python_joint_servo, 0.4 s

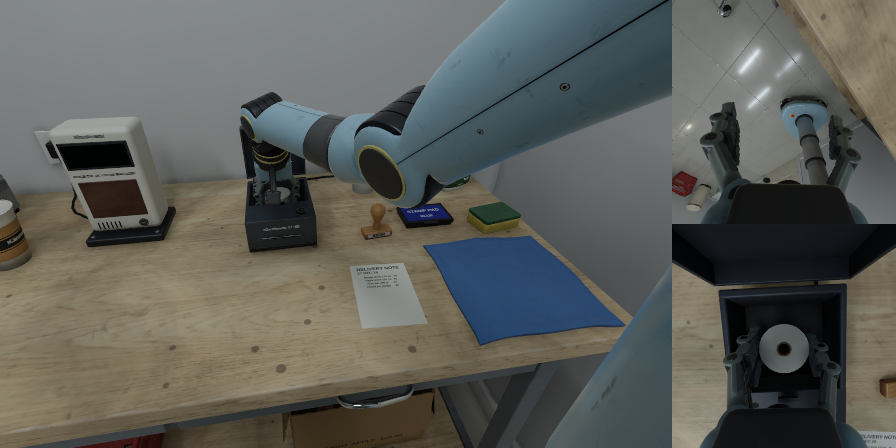R joints 39 23 46 4 -67 32, 610 -536 52, 28 -30 -91, -70 -71 2, 54. L joints 53 0 62 0 -115 0, 614 241 227, 0 0 -100, 0 -100 0, 104. Torso joints 629. Camera 123 -73 428, 48 -68 -55, -81 -58 0
right.servo_j([0.687, 0.396, 0.795, 0.070, -1.164, 0.559])
right.gripper.move(0.054)
left.servo_j([0.929, -0.001, 1.079, -0.001, -2.006, 0.000])
left.gripper.move(0.104)
torso.move(0.629)

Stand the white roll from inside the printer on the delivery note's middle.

right.servo_j([0.651, 0.440, 1.067, 0.112, -1.402, 0.566])
right.gripper.move(0.045)
